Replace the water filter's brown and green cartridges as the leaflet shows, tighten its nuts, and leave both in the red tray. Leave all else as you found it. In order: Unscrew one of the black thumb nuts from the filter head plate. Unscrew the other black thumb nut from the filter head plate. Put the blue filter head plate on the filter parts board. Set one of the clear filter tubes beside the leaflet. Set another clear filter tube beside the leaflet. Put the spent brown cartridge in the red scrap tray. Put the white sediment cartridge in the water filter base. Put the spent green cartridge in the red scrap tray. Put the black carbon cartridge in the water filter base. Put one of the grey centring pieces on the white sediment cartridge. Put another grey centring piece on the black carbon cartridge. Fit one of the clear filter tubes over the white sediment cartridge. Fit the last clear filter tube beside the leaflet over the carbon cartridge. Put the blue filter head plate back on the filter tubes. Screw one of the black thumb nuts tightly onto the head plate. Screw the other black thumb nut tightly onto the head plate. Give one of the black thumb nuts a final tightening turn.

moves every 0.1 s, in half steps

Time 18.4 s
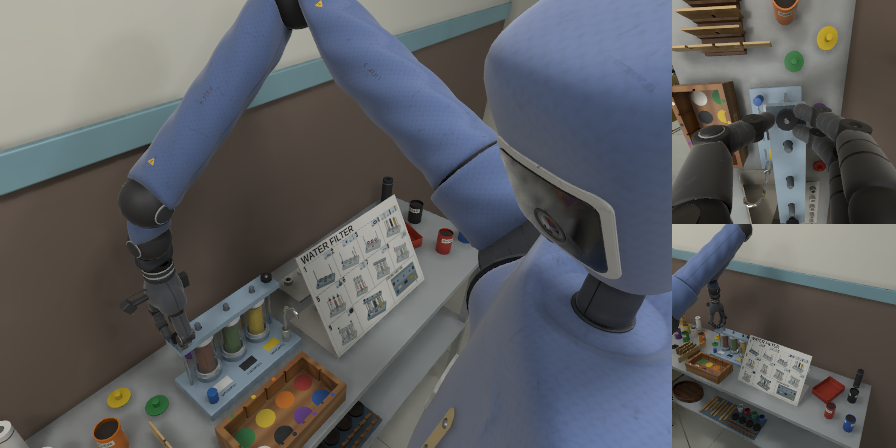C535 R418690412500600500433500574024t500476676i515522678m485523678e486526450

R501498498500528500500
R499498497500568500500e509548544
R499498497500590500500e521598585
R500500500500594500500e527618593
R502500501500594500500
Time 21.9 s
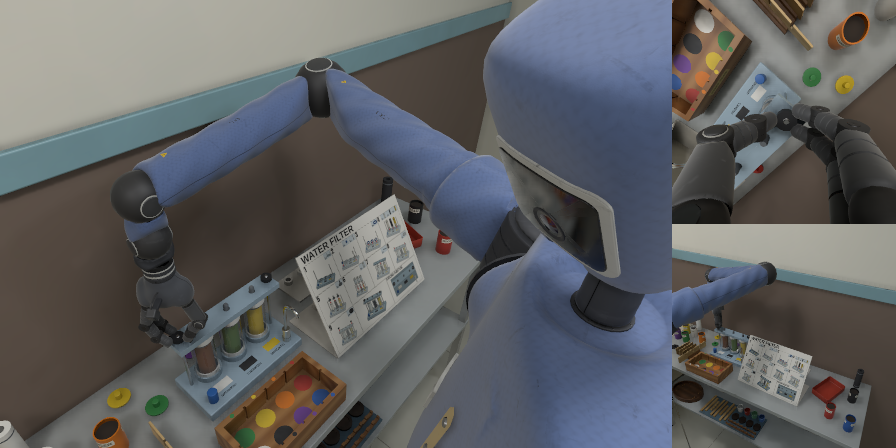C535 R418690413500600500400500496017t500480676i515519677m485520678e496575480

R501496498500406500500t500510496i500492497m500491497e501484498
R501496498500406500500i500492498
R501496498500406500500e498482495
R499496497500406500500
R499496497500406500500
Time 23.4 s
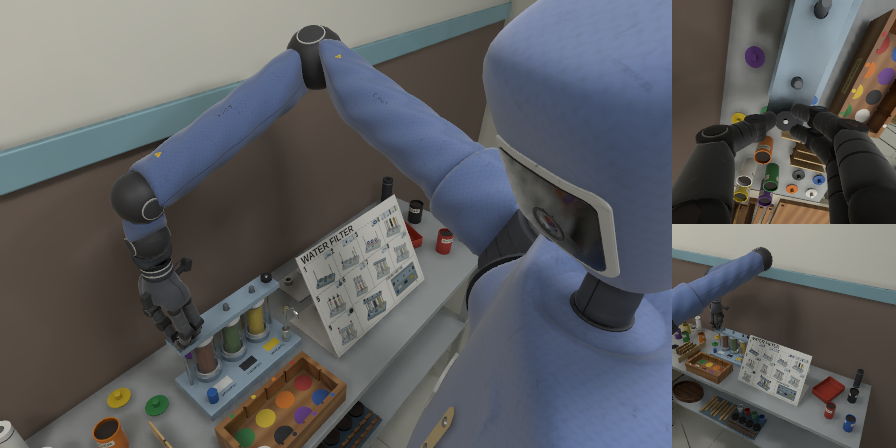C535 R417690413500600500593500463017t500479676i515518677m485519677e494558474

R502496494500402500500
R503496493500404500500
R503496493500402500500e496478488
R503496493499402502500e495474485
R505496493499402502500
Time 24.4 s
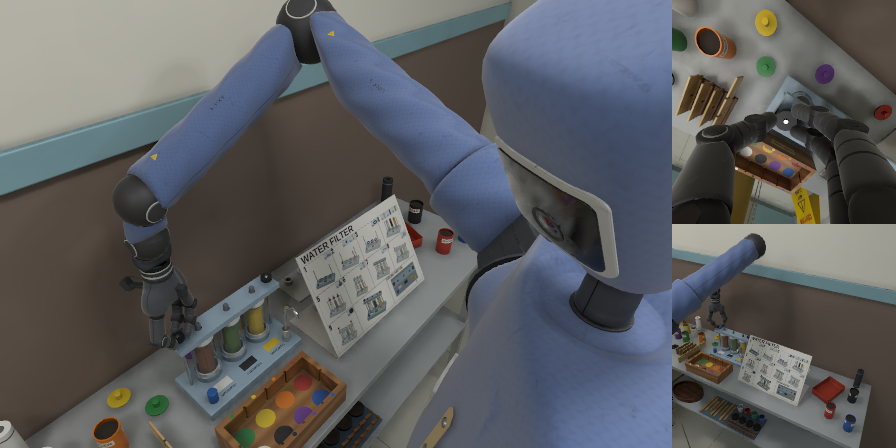C535 R417690412500600500509500600017t500480676i515519677m485519677e490543465

R505496498500404500500e496476483
R505496498500402500500
R505496498500402500500
R503496497500422500500t500505499i500496499m500496499e491472478
R503496497500456500500t500499500i500499500m500499500e488466470
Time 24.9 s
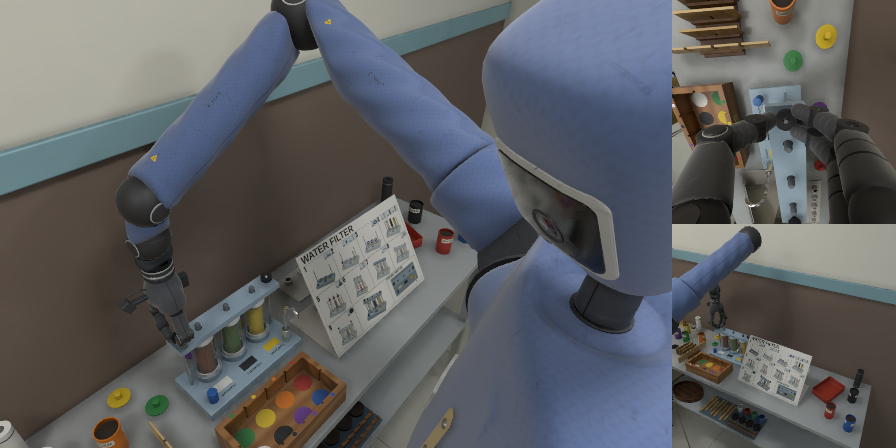C535 R418690412500600500434500575017t500480676i515519678m485519678e489535460

R503496497500482500500t500498500i500501500m500501500e490474475
Rt500497500i500503500m500503500
Rt500497500i500504500m500504500
R501498498
hold
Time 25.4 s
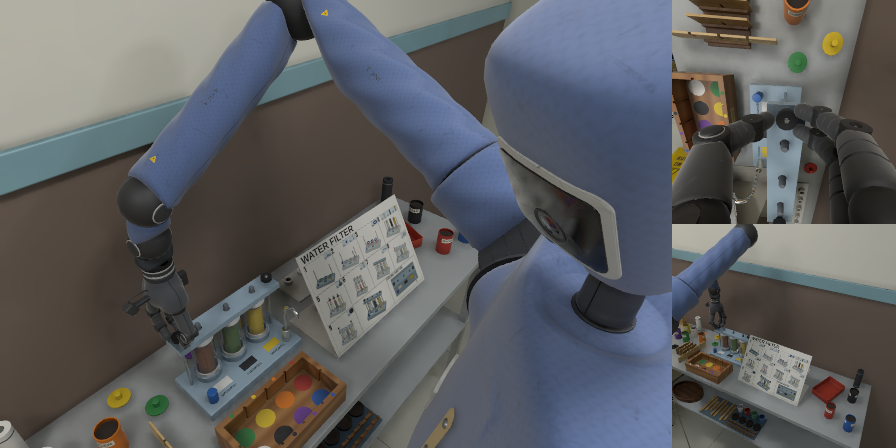C535 R418689412500600500425500566026t500475676i515523678m485524678e488531456

Rt500499500i500502500
R501498496500506500500t500499500m500501500
R500498496500540500500t500498500e511554545
R499498497500576500500e516576559
R502500501500594500500
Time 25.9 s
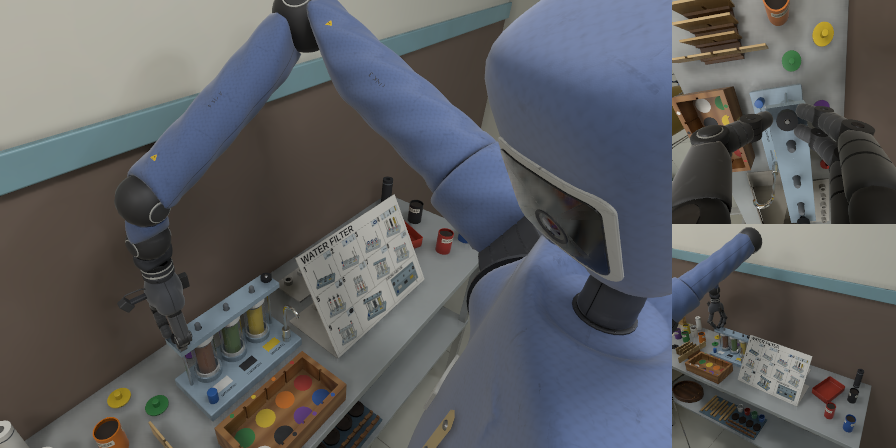C535 R418689412500600500447500585029t500473676i515525678m485525678e490540463

R499498497500596500500
R498496493500596500500
R498496495501596498500e501530515
R499498497501596498500
R499498497502596501500
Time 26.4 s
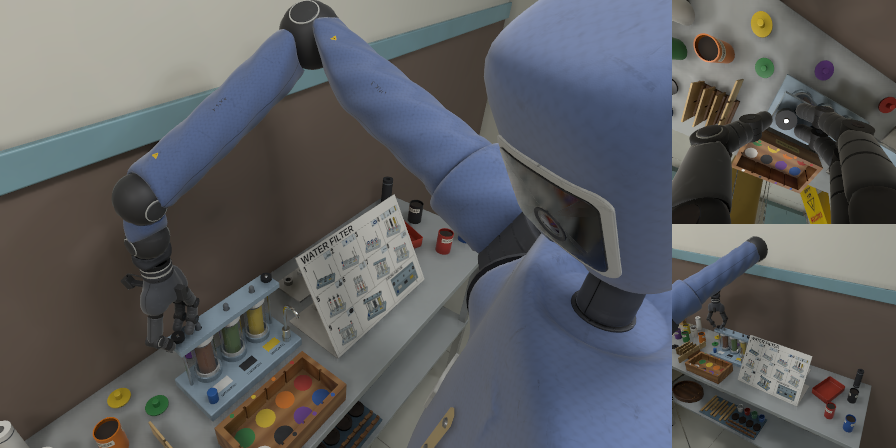C535 R417689412500600499535501594029t500473676i515525678m485525678e492548469

R500498500502596501500e505528515
R501498498500596500500
R501498498500596500500
R499496497500594500500e505526515
R501498498500594500500
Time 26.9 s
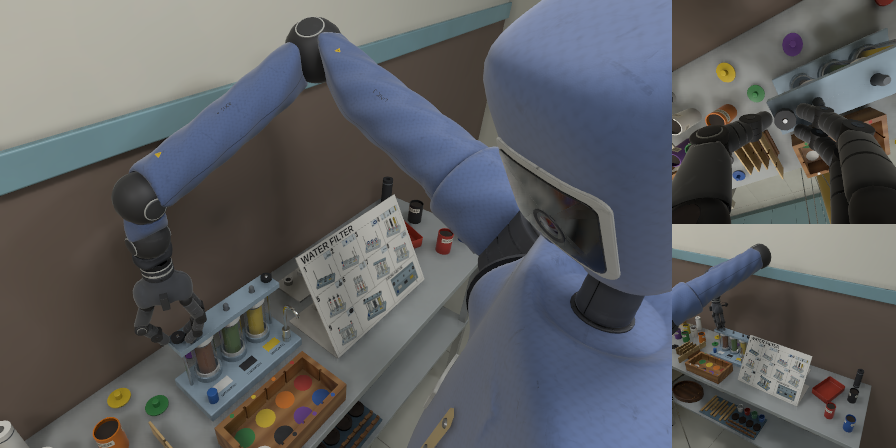C535 R417690413500600499595500530030t500473676i515525678m485525678e493555473

R501498498500596500500
R503498499501596498500e504526512
R502498501501596498500
R501496498500596500500e505522510
R503498499500596500500
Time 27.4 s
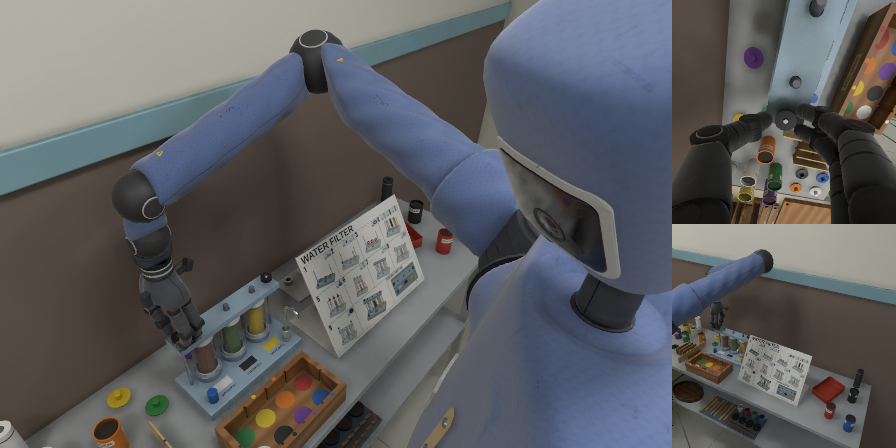C535 R417690413500600499587500451030t500473676i515525678m485525678e495561476

R503496499502596501500
R503498499501596498500e500526506
R503498497501596498500
R503498497500596500500e503522508
R503498497500594500500
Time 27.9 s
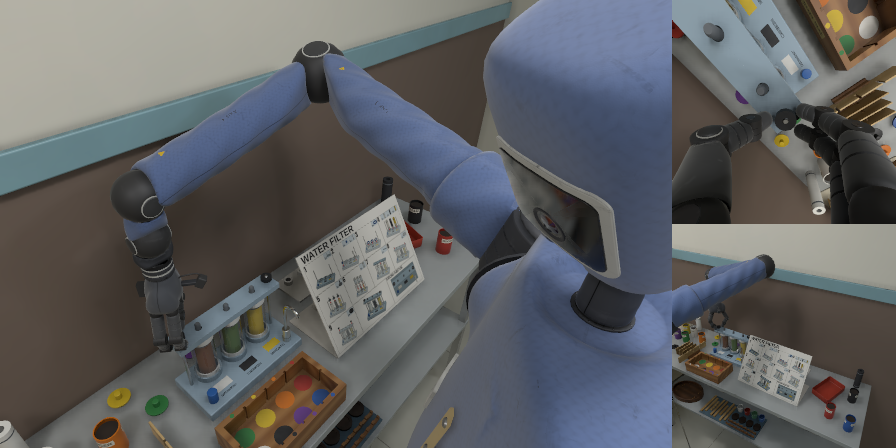C535 R417689413500600500505500400030t500473676i515525678m485525678e495567478

R503498497500594500500
R504498495500596500500e502520505
R503496497500596500500
R502496494500596500500
R502498494500596500500t500504500i500495500m500495500e500524504
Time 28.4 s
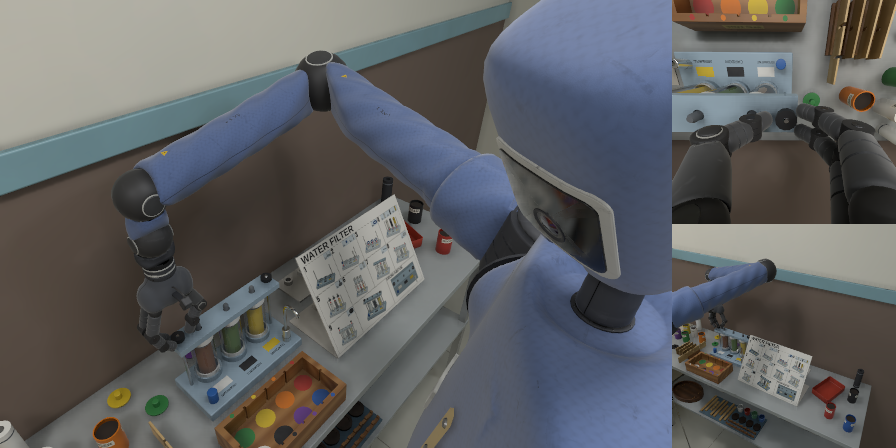C535 R418689413500600500425500434030t500473676i515525678m485525678e496573480

R501498496501596498500
R501498496500596500500t500504500i500495500m500495500
R502498494500594500500t500504500i500495500m500495500e502522505
R502496494500590500500t500502499i500498499m500497499
R501498496500532500500t500506498i500496498m500495498
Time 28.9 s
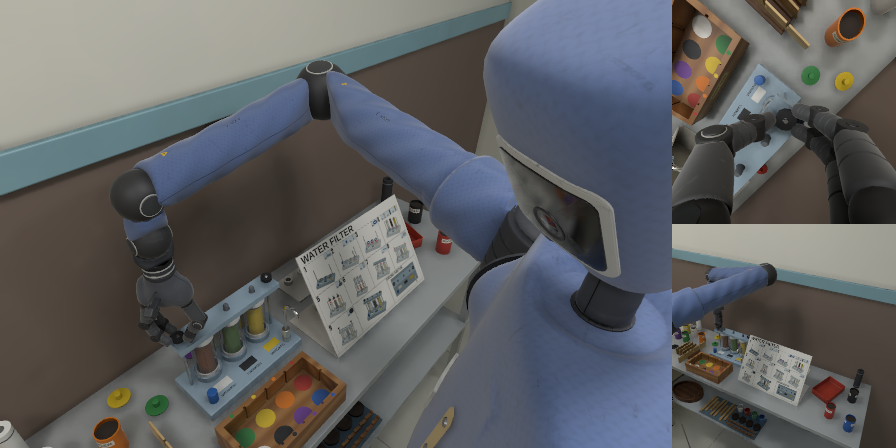C535 R418689413500600500402500518020t500478676i515519678m485520679e496578480

R503498499500456500500t500510496i500493497m500492496e501490498
R503496499500414500500t500508497m500493497
R501496498500406500500t500508497m500493498
R500496500502406501500i500492497e499484497
R500496500502406501500t500509497m500492497
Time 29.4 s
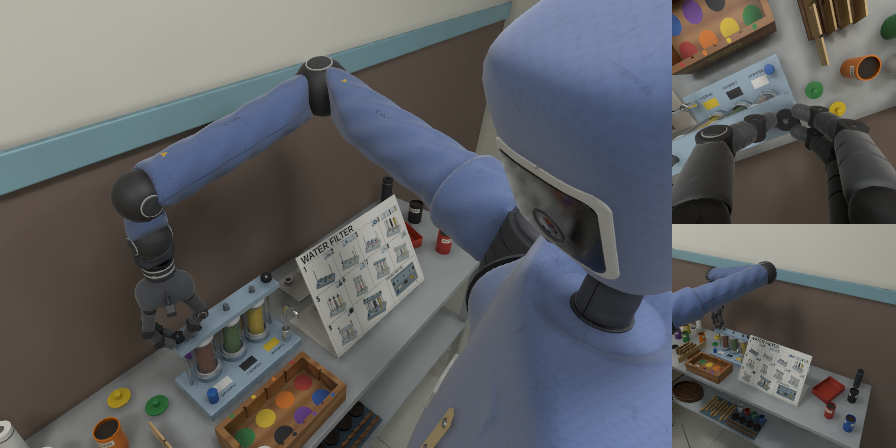C535 R418690413500600500412500453017t500479676i515519678m485519678e496574480

R501496498500406500500i500491497
R501496498500406500500e500484496
R501496498500406500500
R499494497500406500500
R499496497500406500500e498482495
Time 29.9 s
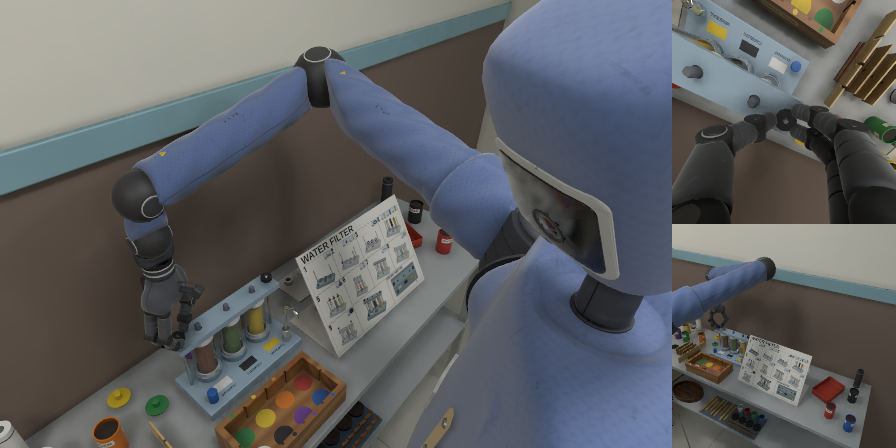C535 R417690413500600500482500402017t500479676i515519677m485519677e496570478

R499496497500404500500
R500496496502402501500e498480495
R500496496499402502500
R500496496500402500500e497480492
R500496496500404500500
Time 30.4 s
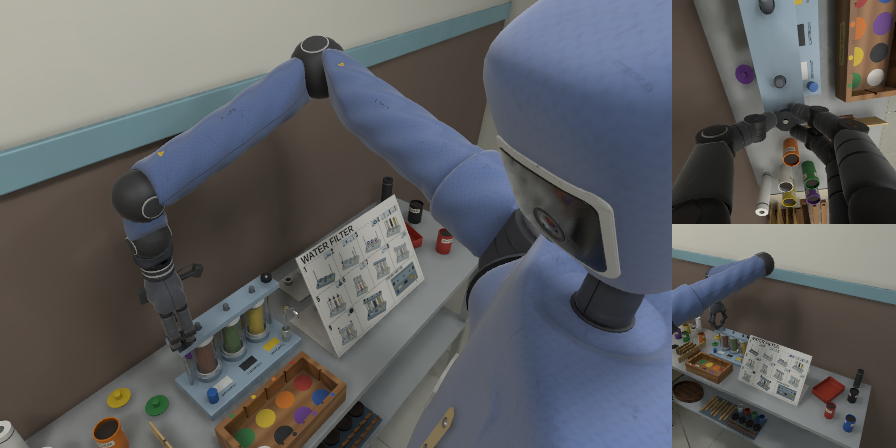C535 R417690413500600500567500426017t500479676i515518677m485519677e494563476

R500496494500404500500e497480492
R500496494500402500500
R502496494500402500500e495478490
R502496494499402502500
R502496494499402502500
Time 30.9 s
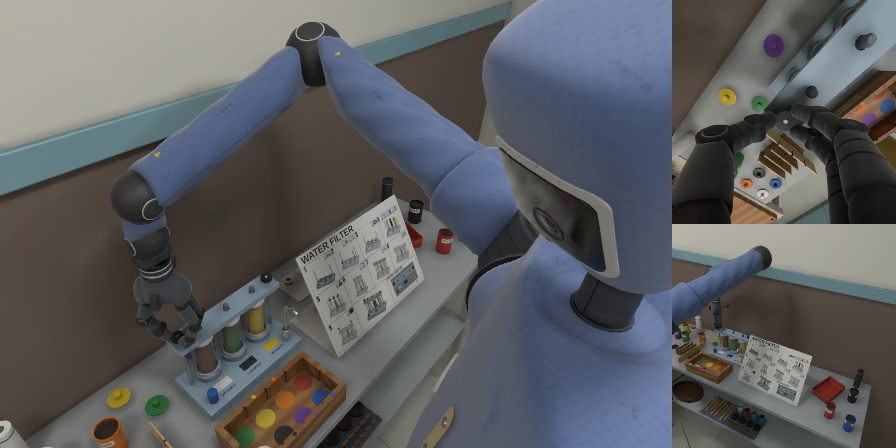C535 R417690413500600500600500509017t500479676i515518677m485519677e493557473

R502496494500402500500e495478490
R502496494500402500500
R502496494500404500500
R504496495500404500500e495476485
R504496495500402500500
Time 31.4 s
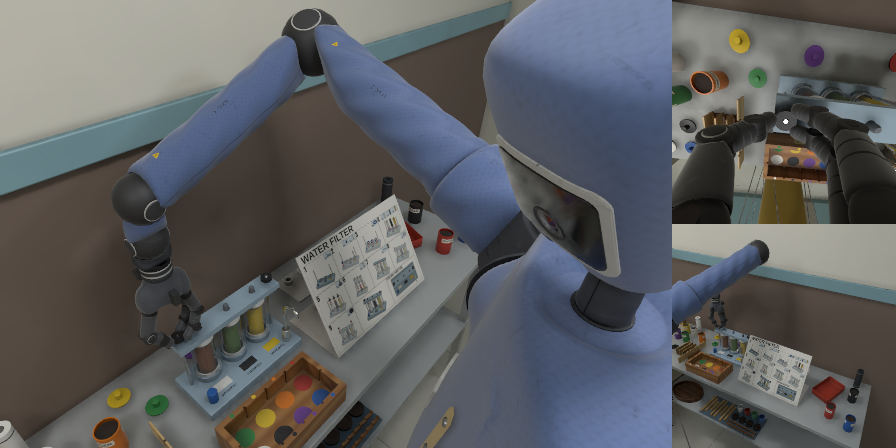C535 R417690412500600500553500585017t500479676i515518677m485519677e492550469

R504496495500402500500
R503496497500402500500e495476485
R503496497500402500500
R503496497500404500500
R503496497500404500500e497476486
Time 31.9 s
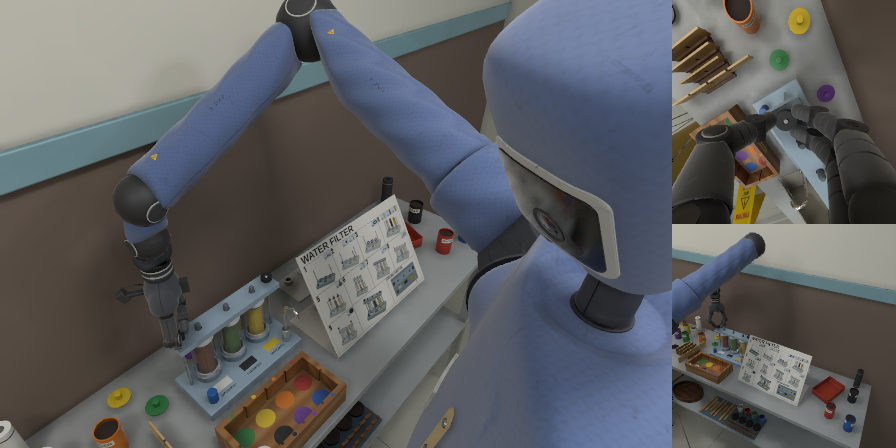C535 R417689412501600500464500593017t500479676i515518677m485519677e490542465

R503496497500412500500t500506498i500495499m500495499
R503496497500444500500t500502500i500499500m500499500
R503496497500476500500t500499500i500501500m500501500
R501496498500492500500t500497500i500502500m500502500
Rt500496499i500503499m500503499
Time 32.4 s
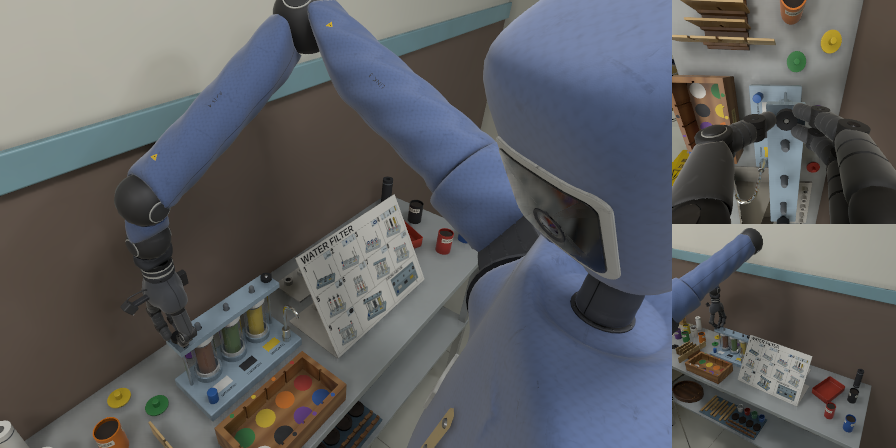C535 R418689412501600500427500568021t500478676i515521678m485521678e490539462

Rt500497500
R501498496
R501498496500512500500i500502500m500502500
R501498496500548500500t500499501i500502501m500502501e506532524
R499498497500582500500i500502501
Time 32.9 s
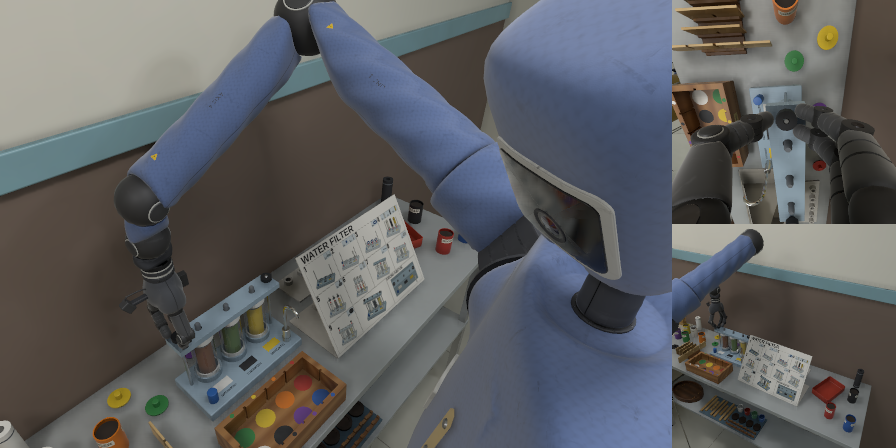C535 R418689412501600500438501579027t500474676i515524677m485524677e490541464

R500498500500596500500
R499498497502596501500t500499500
R500498496502596501500e501528513
R498498495500596500500
R499496497500596500500
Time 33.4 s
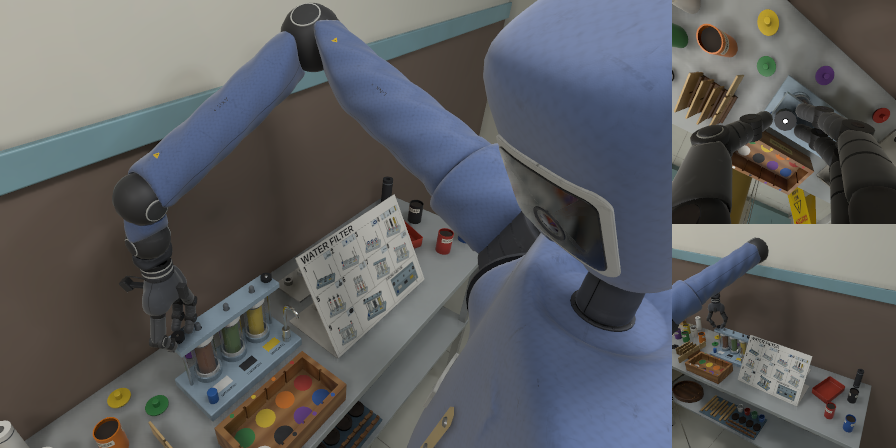C535 R417689412500600500524500597029t500473677i515525678m485525678e492549469

R501498498500596500500e503530514
R501498498500594500500
R499496497500594500500
R501498498501596498500e502528511
R501498498500596500500
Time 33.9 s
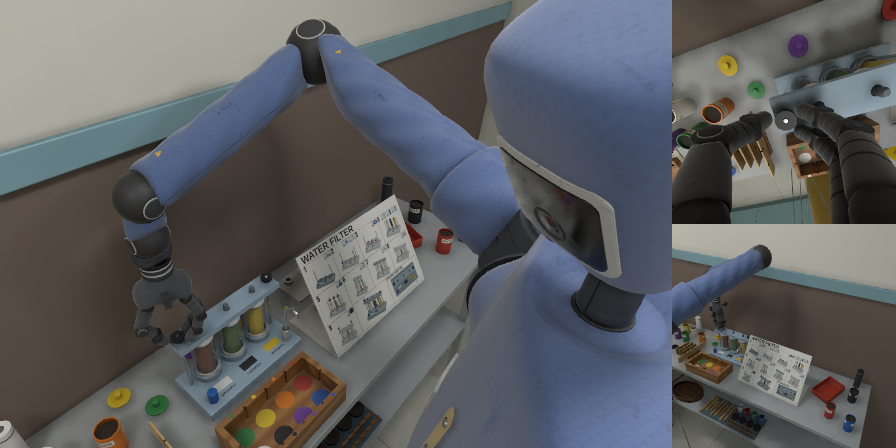C535 R417689413500600499591500540029t500473677i515525678m485525678e493556473

R501498498500596500500
R503498499501596498500e501524509
R501496498501596498500
R501498498502596501500
R503498499502596501500e505524510
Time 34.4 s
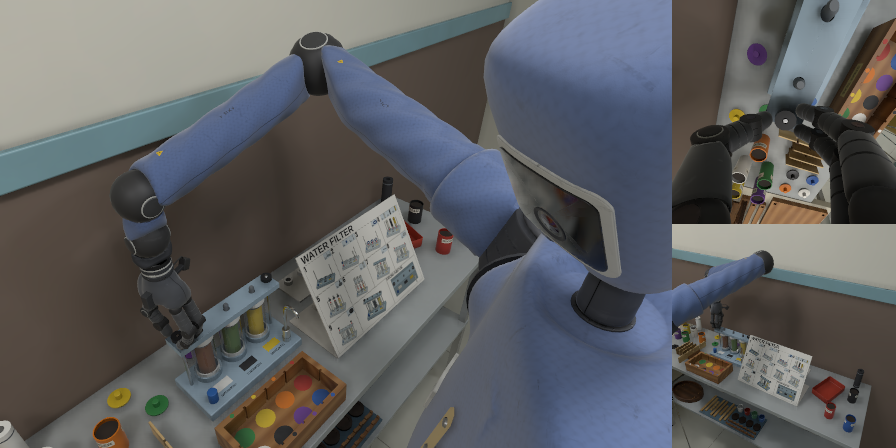C535 R417689413500600500588500452029t500473677i515525678m485525678e495563476

R503498499500594500500
R503498499500594500500
R503498499500596500500e503524508
R503496499500596500500
R503498497501596498500e502524507
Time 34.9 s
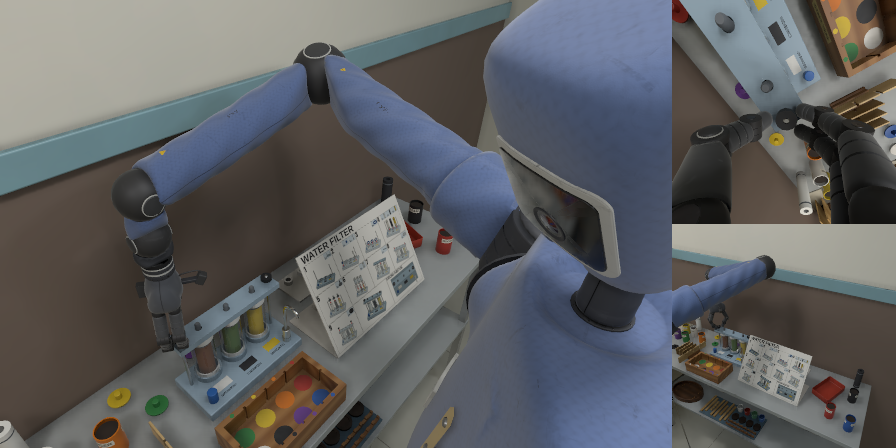C535 R417689414499600500525500403029t500473677i515525678m485525678e496569478

R504498495500596500500
R503496497500594500500e504516506
R503498497500594500500
R502498494500596500500
R504498495500596500500t500501500i500499500m500499500e502520505
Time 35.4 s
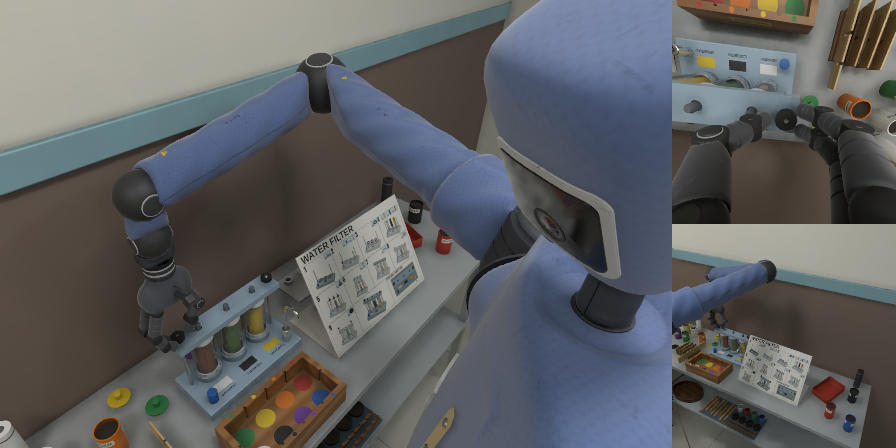C535 R418689413500600500432500426029t500473677i515525678m485525678e496574480

R501496496500596500500t500505500i500495500m500495500
R502498494500596500500
R502498494500596500500t500505500i500495500m500495500e502522505
R501496496500596500500t500501500i500499500m500499500
R501498496500582500500t500505498i500497499m500496499
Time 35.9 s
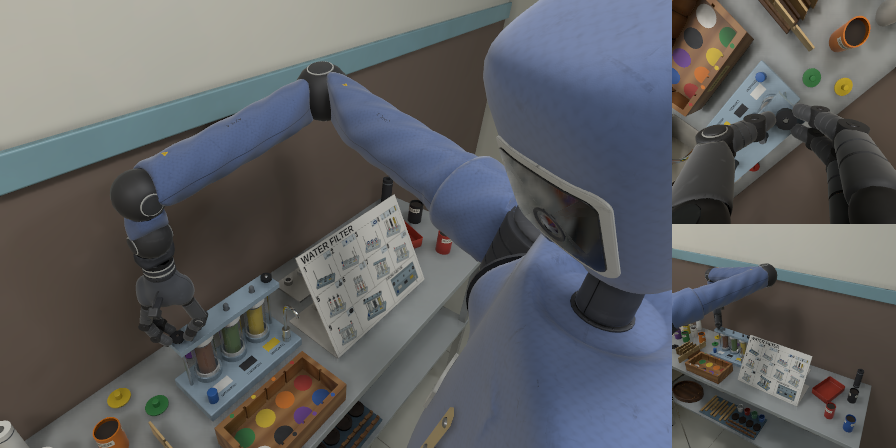C535 R418689413500600500400500509020t500478677i515520678m485521678e497578481

R501498496500516500500t500509496i500494497m500494497e500504500
R501498498500444500500t500511496i500492497m500492497
R501496498500412500500
R501496498500406500500t500511496i500492497m500493498e501482498
R501496498500406500500
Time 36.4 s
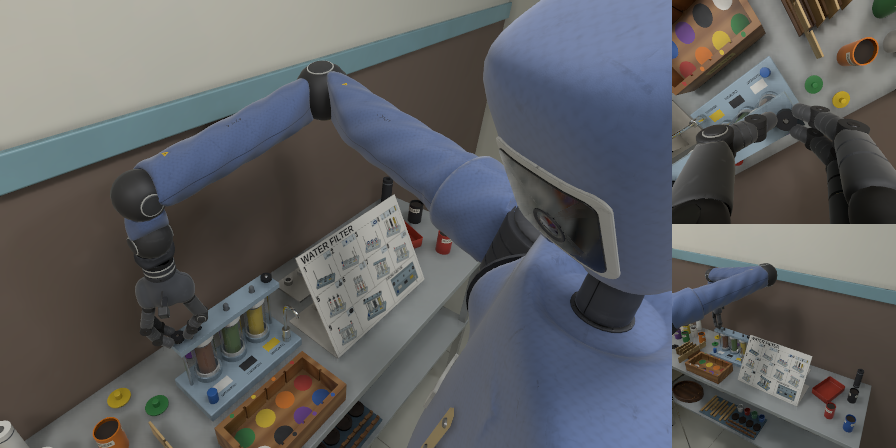C535 R418690413500600500402500478017t500480676i515519677m485519677e496576480

R501496498502406501500
R501496498502406501500
R499496497500406500500e501484498
R499496497500406500500
R499494497500406500500
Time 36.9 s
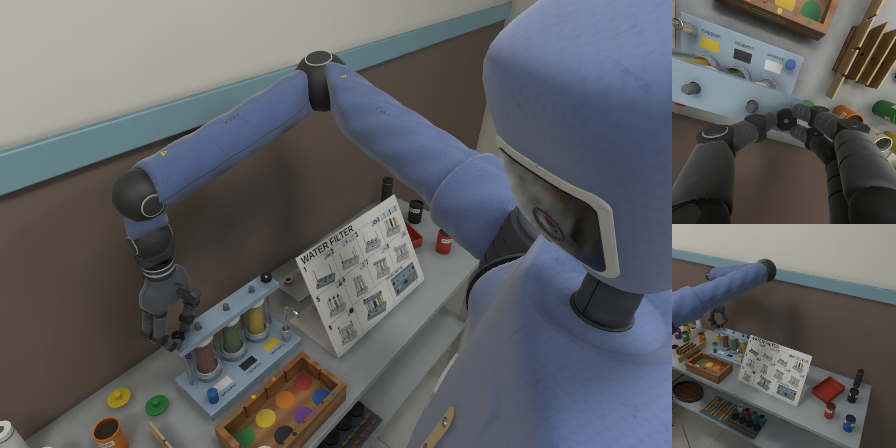C535 R417689413500600500456500410017t500480676i515519677m485519677e496572479

R499496497500408500500e498482495
R500496496500408500500
R500496496502406501500
R500496496502404501500e498482495
R500496496500402500500
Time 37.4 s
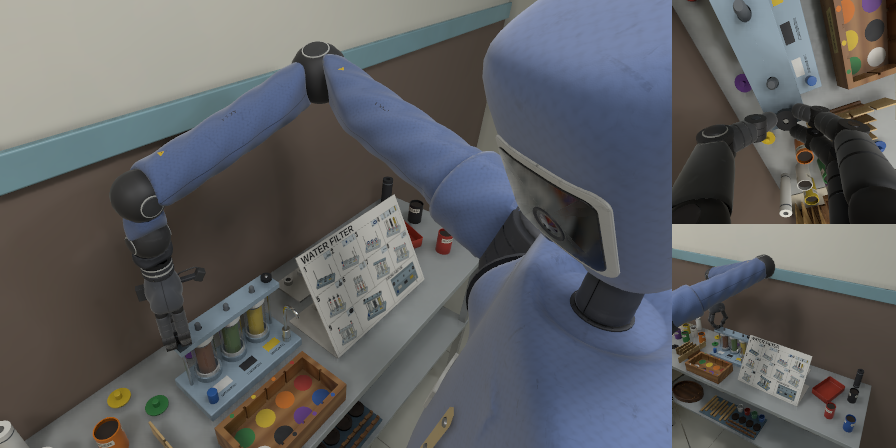C535 R417689413500600500550500414017t500480676i515519677m485519677e495566477

R501496496500402500500e498480493
R501496496500402500500
R502496494500402500500
R501496496500402500500e497480492
R501496496499404502500
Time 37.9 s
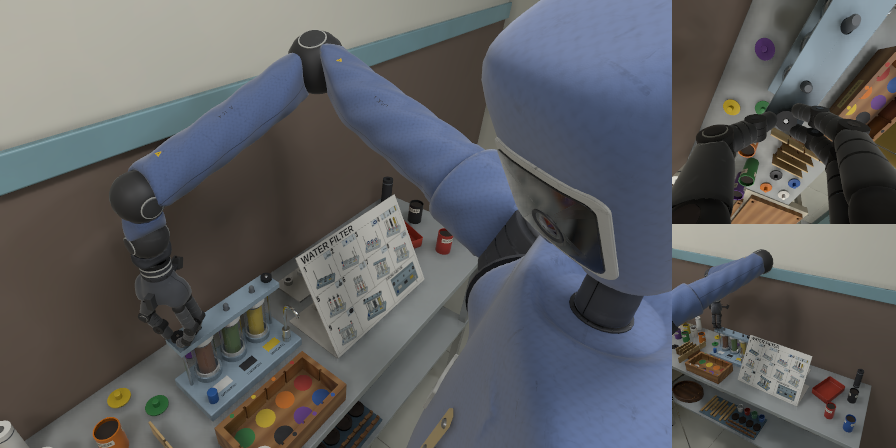C535 R416689413500600500598500480017t500480676i515519677m485519677e494560475

R502496494500404500500
R504496495500402500500e495478490
R504496495500402500500
R504496495499402502500
R503496497499402502500e498476489
